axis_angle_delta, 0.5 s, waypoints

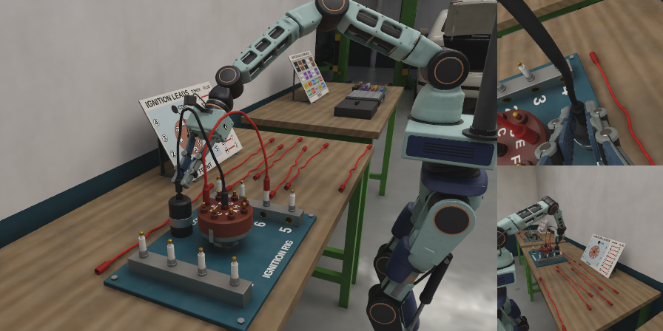R 552 533 971, 9 71 -70, 99 -12 0, 14. Base. Camera 53 1239 1328, 39 -85 -36, -91 -42 0

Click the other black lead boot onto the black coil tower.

position: 0.0 0.0 -1.8; rotation: -0.91 0.42 -0.05 0.4; gripper: 0.0
base: 0.0 0.0 0.0
